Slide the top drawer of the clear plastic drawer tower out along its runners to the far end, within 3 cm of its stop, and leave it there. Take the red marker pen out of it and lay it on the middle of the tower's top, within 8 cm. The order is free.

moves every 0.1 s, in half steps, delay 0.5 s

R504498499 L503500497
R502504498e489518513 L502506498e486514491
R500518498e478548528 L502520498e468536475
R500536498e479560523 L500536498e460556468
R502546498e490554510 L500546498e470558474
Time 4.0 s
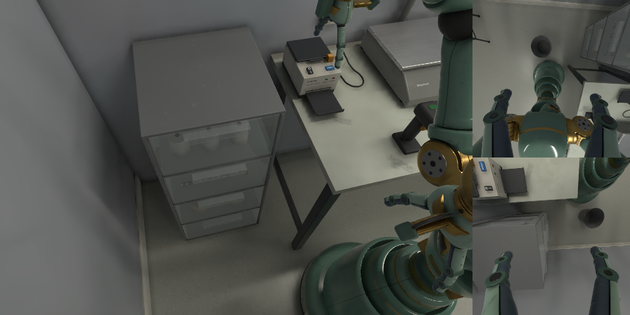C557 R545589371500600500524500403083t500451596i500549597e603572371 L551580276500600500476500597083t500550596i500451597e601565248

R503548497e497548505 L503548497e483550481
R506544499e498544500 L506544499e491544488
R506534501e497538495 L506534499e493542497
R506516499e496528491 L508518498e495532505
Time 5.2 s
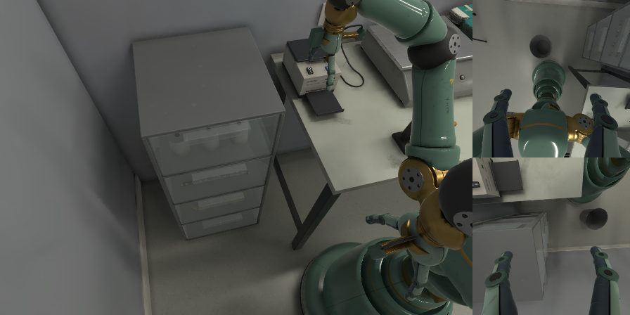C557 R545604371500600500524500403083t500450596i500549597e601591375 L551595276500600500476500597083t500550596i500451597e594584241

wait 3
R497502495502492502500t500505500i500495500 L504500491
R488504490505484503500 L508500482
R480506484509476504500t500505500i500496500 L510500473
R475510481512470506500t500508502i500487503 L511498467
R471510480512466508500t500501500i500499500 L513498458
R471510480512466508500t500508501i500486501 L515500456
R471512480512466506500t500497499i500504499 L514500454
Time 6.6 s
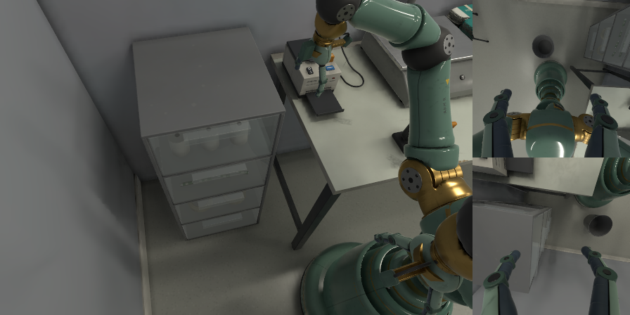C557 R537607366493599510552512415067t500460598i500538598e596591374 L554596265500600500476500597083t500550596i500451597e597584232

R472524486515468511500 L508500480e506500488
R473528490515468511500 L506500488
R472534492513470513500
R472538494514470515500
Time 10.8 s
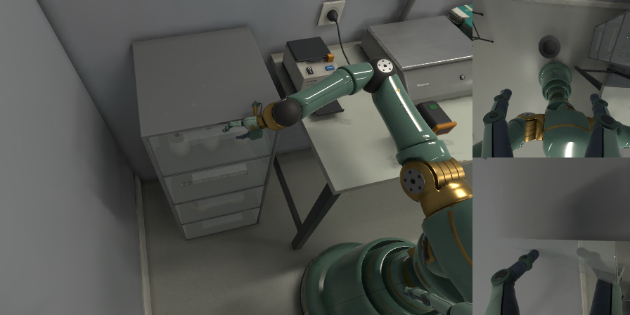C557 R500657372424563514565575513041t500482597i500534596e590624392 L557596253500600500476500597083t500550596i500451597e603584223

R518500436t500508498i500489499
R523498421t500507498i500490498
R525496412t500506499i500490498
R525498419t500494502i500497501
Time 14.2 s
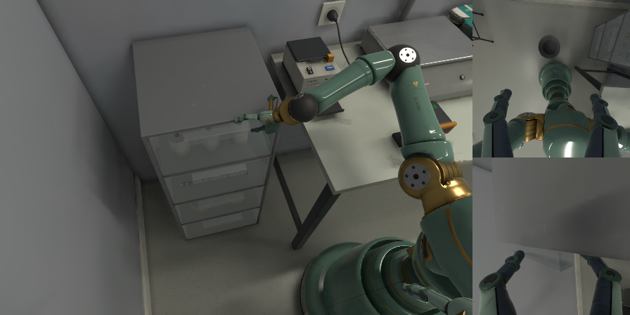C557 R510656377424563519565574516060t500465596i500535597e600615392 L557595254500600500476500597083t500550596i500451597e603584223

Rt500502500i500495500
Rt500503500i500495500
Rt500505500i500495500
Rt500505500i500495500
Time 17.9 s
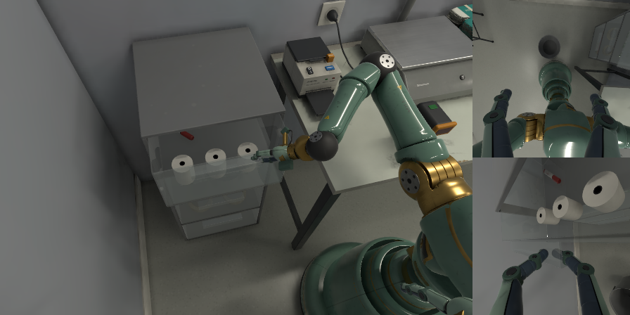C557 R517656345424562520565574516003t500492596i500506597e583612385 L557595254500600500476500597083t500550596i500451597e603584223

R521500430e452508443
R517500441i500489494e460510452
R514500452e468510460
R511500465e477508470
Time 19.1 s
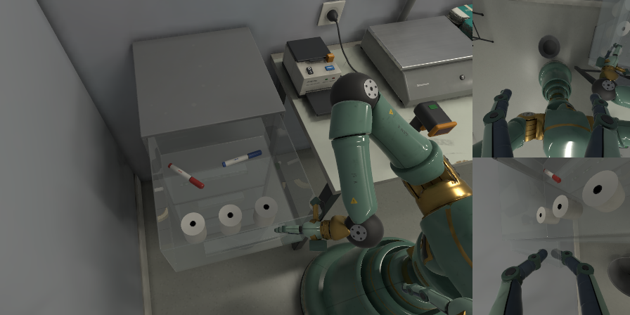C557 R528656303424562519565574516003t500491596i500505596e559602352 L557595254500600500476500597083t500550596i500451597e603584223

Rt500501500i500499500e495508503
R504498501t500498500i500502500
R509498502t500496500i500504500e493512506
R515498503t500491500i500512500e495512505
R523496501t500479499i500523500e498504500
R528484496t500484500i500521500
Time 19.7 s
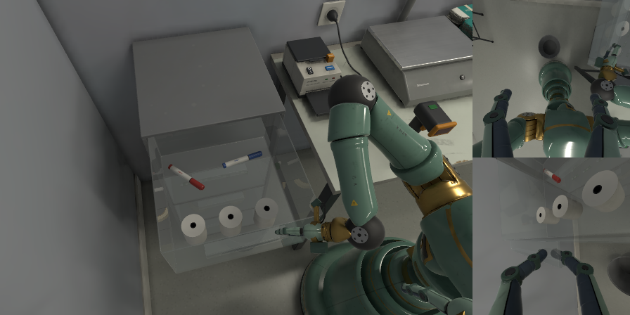C557 R528656303424562519565574516004t500490597i500505597e558603352 L557595254500600500476500597083t500550596i500451597e603584223

R531462485502498500500
R520438487504496499500
R497420507507494496500
R477426536511490495500e532498558
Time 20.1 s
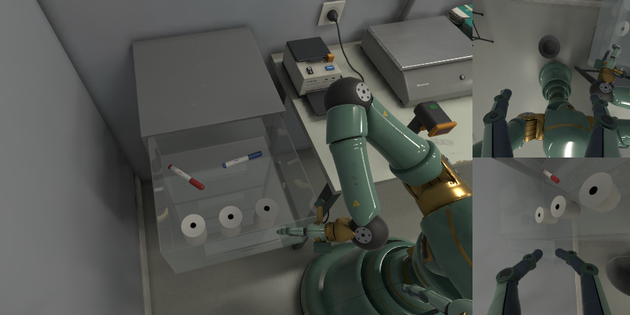C557 R532655303424563519565574516035t500474597i500520597e557605353 L557595254500600500476500597083t500550596i500451597e603584223

R462456568515486495500e531522581
R452482589517486494500
R449496593515488495500
R447506592511490495500
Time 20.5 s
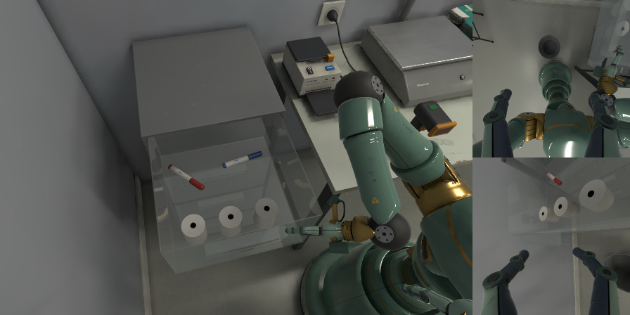C557 R533641303425563519566572522049t500469597i500530597e563598354 L557595253500600500476500597083t500550596i500451597e603584223

R444514587509492496500
R440526579509492496500
R437542567513488495500e505556530
R436558553517484494500e495544515
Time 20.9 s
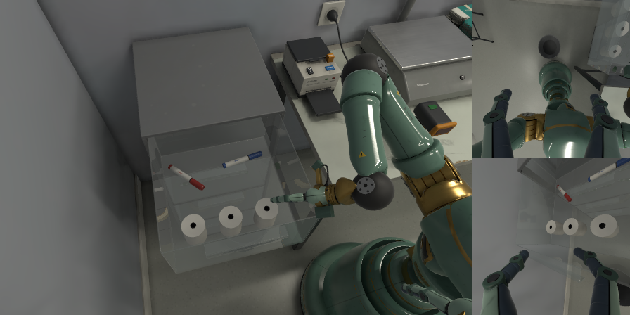C557 R524638319426565519566566534050t500469597i500530597e571606373 L557595254500600500476500597083t500550596i500451597e603584223

R439572538521482493500
R441578528523480493500
R440580524523480491500
R440580526523480491500
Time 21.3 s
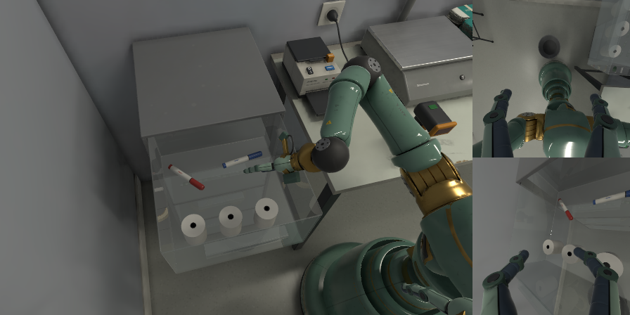C557 R509646339427566518566559546050t500469597i500530597e575619383 L557595254500600500476500597083t500550596i500451597e603584223

R442580525523480491500
R442582525523480491500
R442580525523480493500e449502448
R448574526519482494500e448500440
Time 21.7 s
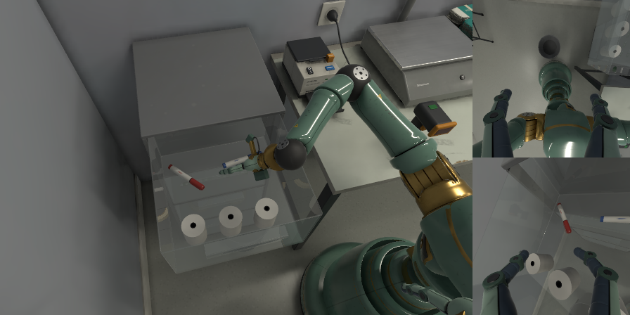C557 R495664346429568519561545565050t500469597i500530597e571623382 L557595254500600500476500597083t500550596i500451597e603584223

R457566528515486495500e457504444
R468554530511490495500e466518458
R483536526e478518474
R496518519e488506484
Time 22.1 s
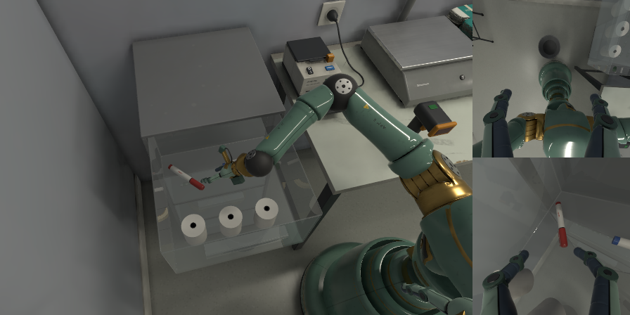C557 R482682352431570520553529580050t500469597i500530597e562624374 L557595254500600500476500597083t500550596i500451597e603584223

Re494504493
hold
hold
R502498500
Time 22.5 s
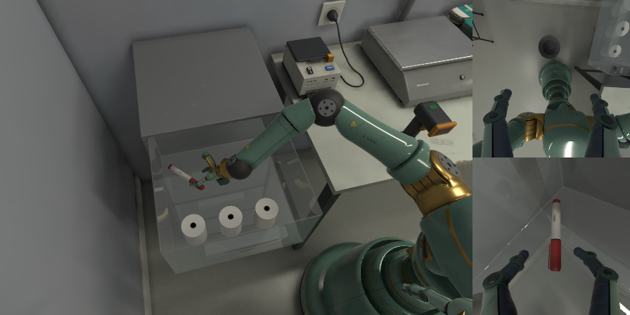C557 R476693358432571520548522585050t500469597i500530597e555626365 L557595254500600500476500597083t500550596i500451597e603584223

hold
hold
hold
hold
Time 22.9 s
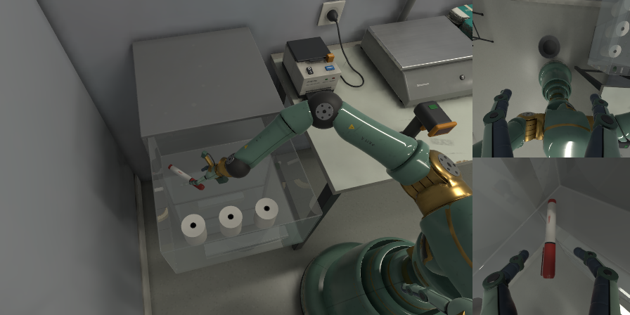C557 R475694359432571520549522585050t500469597i500530597e554626365 L557595254500600500476500597083t500550596i500451597e603584223

R503496497
hold
R502498498
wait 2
R492510500500498500500t500504500i500495500
R480522502500496500500t500505500
R476528503500494500500i500495500
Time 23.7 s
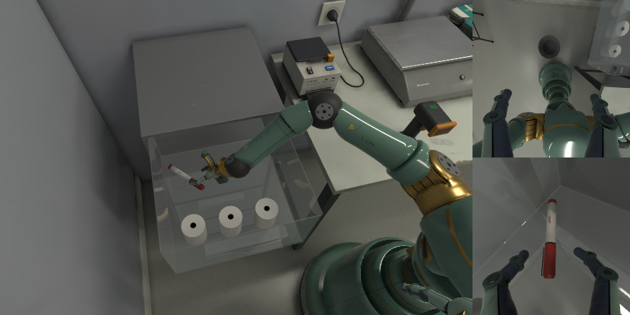C557 R475694359432571520549522585050t500469597i500530597e554626365 L557595254500600500476500597083t500550596i500451597e603584223

R478526503t500504500i500496500
R484520502500498502500t500509498i500487497
R490514500502498502500t500502500i500498500
R496506499t500499500
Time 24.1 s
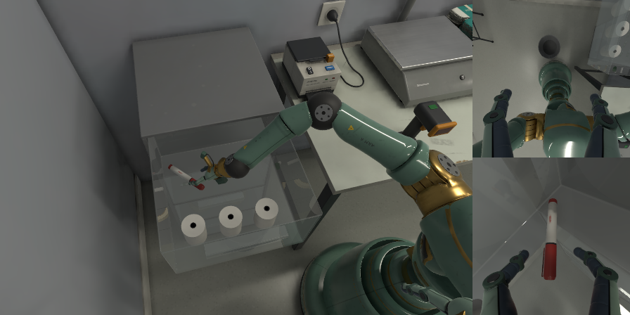C557 R474696359432571520548522585046t500471597i500528597e552629363 L557595254500600500476500597083t500550596i500451597e603584223

Ri500506502
Ri500508502
Ri500508502
Rt500506500i500498502
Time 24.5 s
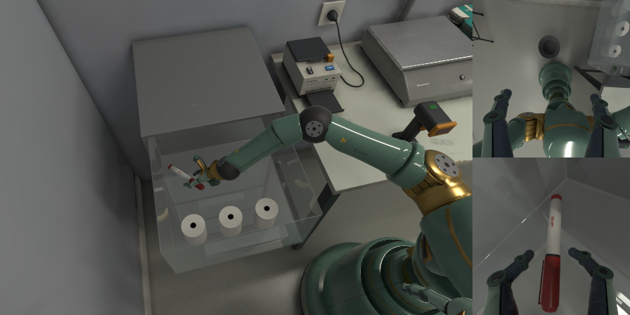C557 R468701359431570518545522587027t500479596i500518595e549634358 L557595254500600500476500597083t500550596i500451597e603584223

Rt500512500i500491502
Rt500512500i500490501
Rt500503500i500497500
Rt500508497i500489496
Rt500515493i500481490
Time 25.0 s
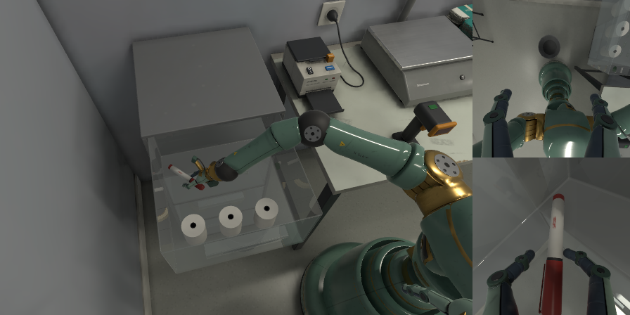C557 R468701359431570518545521587029t500478596i500518596e549634358 L557595253500600500476500597083t500550596i500451597e603584223

Rt500518491i500477487
R510494498
R516486496
R521476495t500514493i500480490
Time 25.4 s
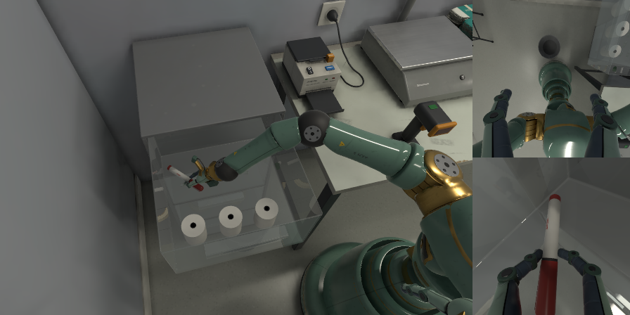C557 R468702360431570518545521587014t500486597i500511596e549634358 L557595254500600500476500597083t500550596i500451597e603584223

R527470492t500509497i500487495
R531466491t500507498i500490497
R533464491i500489496
R527470494
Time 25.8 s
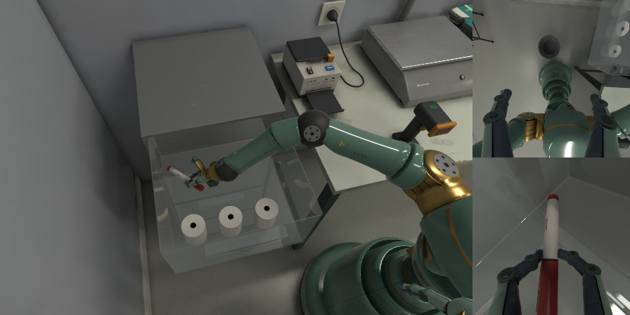C557 R469701359431570518545522587011t500488596i500510595e550633359 L557595254500600500476500597083t500550596i500451597e603584223

R521478495
R514488497
R506494499
hold
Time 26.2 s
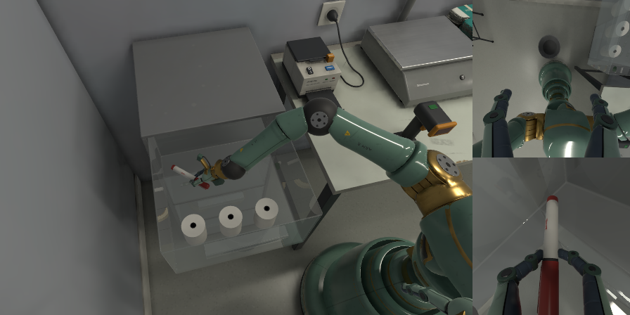C557 R474695358431570518545522587012t500487596i500511596e554626364 L557595254500600500476500597083t500550596i500451597e603584223

hold
R510478492498502500500
R519454483498506500500
R526428478500510502500e520462508
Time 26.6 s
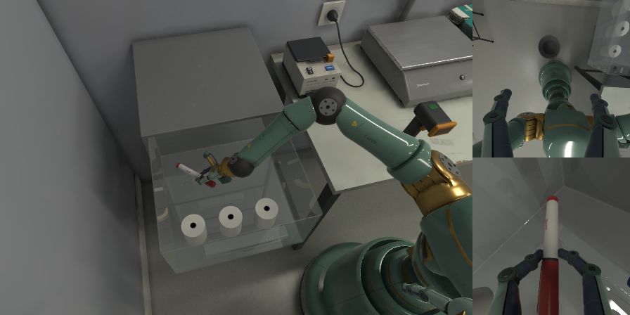C557 R477692357431570518545522587012t500487596i500511596e556624366 L557595254500600500476500597083t500550596i500451597e603584223

R533412472500512502500e527456510
R537404471498514502500
R535400476498516502500
R531398485498518502500
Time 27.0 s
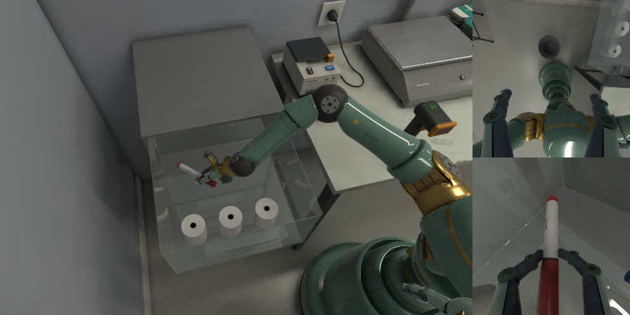C557 R480685355432570520548522585012t500487596i500511596e557620367 L557595254500600500476500597083t500550596i500451597e603584223

R530398495498520502500
R528398508499522504500
R523402519499526504500
R515422540499530504500
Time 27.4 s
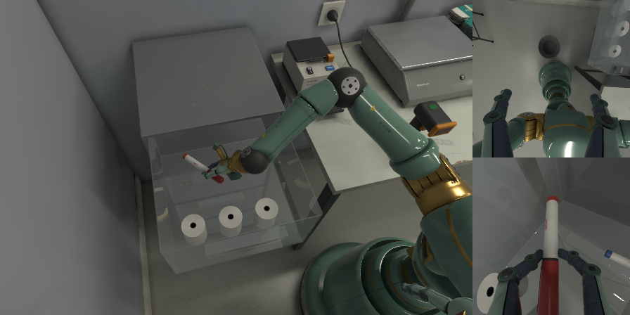C557 R487664350433569527556524579012t500487596i500511596e564610369 L557595254500600500476500597083t500550596i500451597e603584223

R505444558499534504500
R496468575497536507500
R490488584497536507500
R489498589497536507500
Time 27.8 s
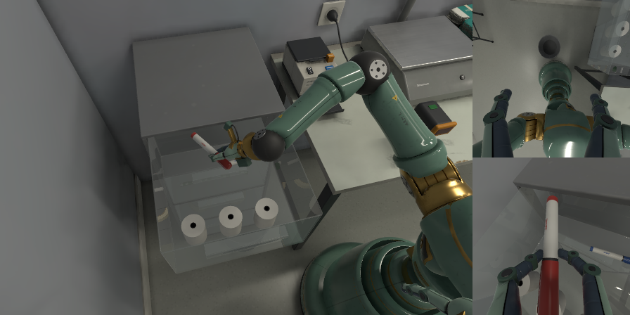C557 R492645352436568536567527569012t500487596i500511596e572600369 L557595254500600500476500597083t500550596i500451597e603584223

R487502589497536505500
R487502589497534505500
R487502589499534506500
R489502587499534506500
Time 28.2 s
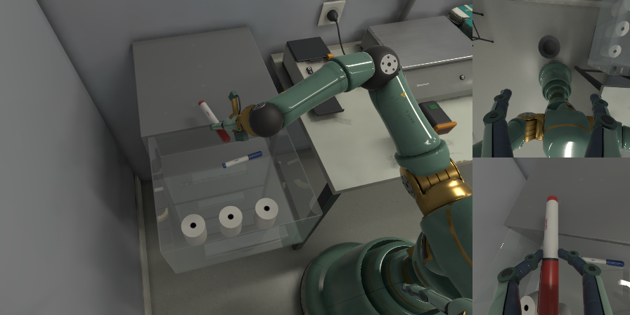C557 R491637370446566552583531546012t500487596i500511596e573600370 L557595254500600500476500597083t500550596i500451597e603584223

R487504581499532506500
R489510568499526504500
R492514557498520502500
R496514546498514502500
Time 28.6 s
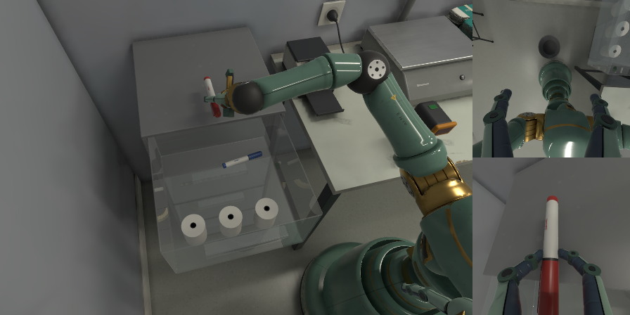C557 R488638388458566563590535524012t500487596i500511596e569604370 L557595254500600500476500597083t500550596i500451597e603584223

R496514538501510504500
R496520528500506502500
R498522519
R501520514
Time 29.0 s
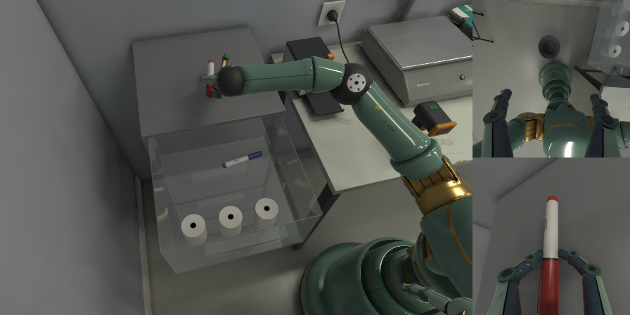C557 R485641406470565569592538504012t500487596i500511596e562611367 L557595254500600500476500597083t500550596i500451597e603584223

R502514510
hold
hold
hold
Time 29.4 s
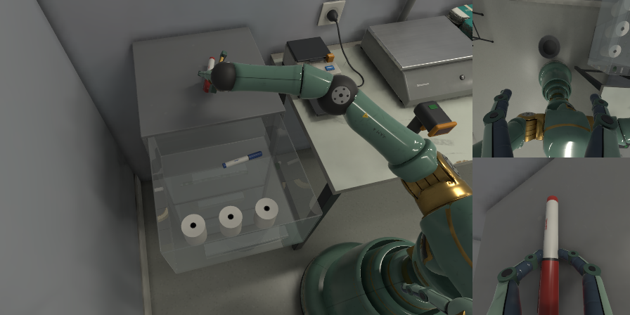C557 R484646412472565570592539500012t500487596i500511596e558617366 L557595254500600500476500597083t500550596i500451597e603584223

R504498499
hold
R505498497t500504499i500494498
R505496495t500501500i500499500
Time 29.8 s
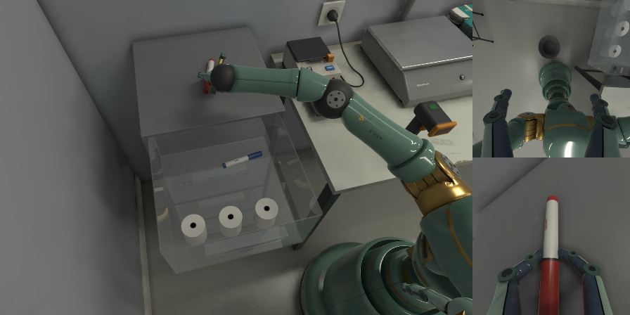C557 R484648413472565570592539501012t500487596i500511596e558618366 L557595254500600500476500597083t500550596i500451597e603584223

Rt500498500i500502500
R505496495t500496500i500504500
R508490492t500489500i500511500
R510482488t500479500i500523500
R514474478i500520500
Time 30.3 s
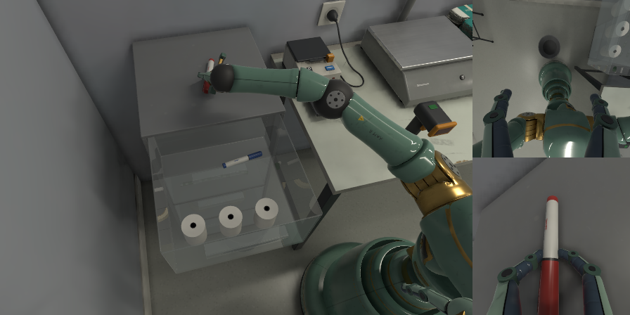C557 R484648413472565570592539501013t500487597i500511596e558618366 L557595254500600500476500597083t500550596i500451597e603584223

R519466467
R525460457
R531460448
R539462436
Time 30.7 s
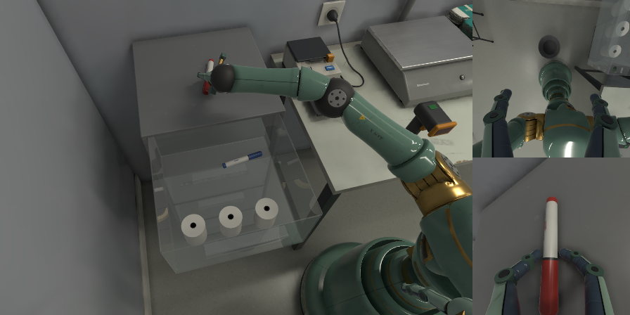C557 R484646412472565570592539501028t500479597i500518597e559617367 L557595254500600500476500597083t500550596i500451597e603584223

R545464428
R544470433
R537478447
R523486466
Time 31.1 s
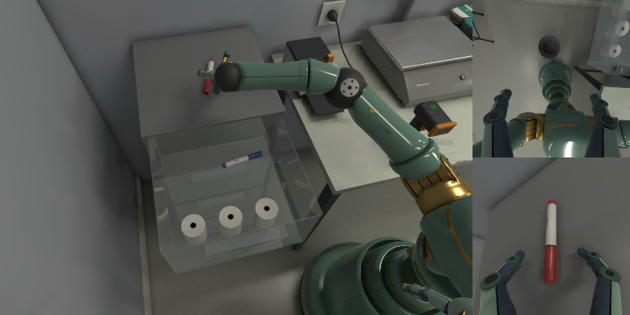C557 R489638402472565570592539501060t500464597i500535597e565608368 L557595254500600500476500597083t500550596i500451597e603584223

R511492483
hold
hold
hold
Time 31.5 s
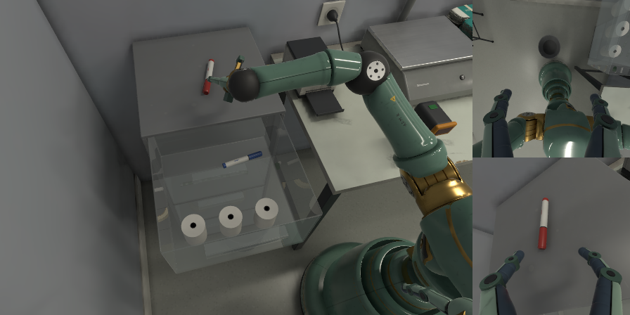C557 R497632388472565571592539501060t500464597i500535597e572601369 L557595254500600500476500597083t500550596i500451597e603584223

hold
hold
hold
hold
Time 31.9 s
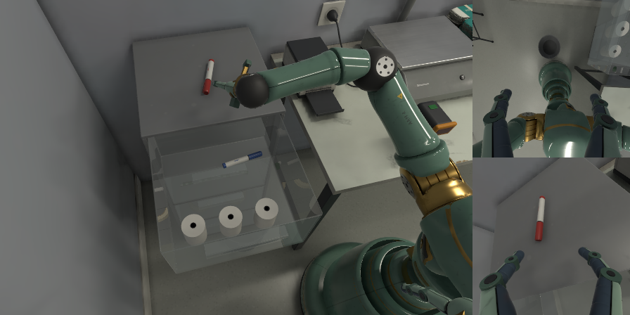C557 R498631386472565570592539501060t500464597i500535597e573600369 L557595254500600500476500597083t500550596i500451597e603584223

hold
hold
hold
hold
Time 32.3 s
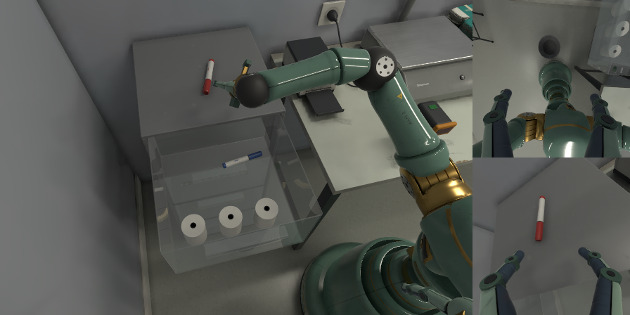C557 R498631386472565570592539501060t500464597i500535597e573600369 L557595254500600500476500597083t500550596i500451597e603584223

hold
hold
